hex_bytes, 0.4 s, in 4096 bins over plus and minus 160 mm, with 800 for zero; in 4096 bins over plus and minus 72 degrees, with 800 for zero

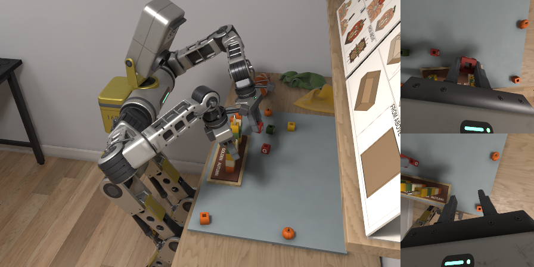R 69 752 941, 36 93 8, 21 1 -98, 47. L 167 799 1131, 30 94 -16, -47 0 -88, 29. Base. Camera 1027, -2 59 81, 100 4 0

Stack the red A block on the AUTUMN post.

8008008008008008009245A29DC5988668056C9D43800800800
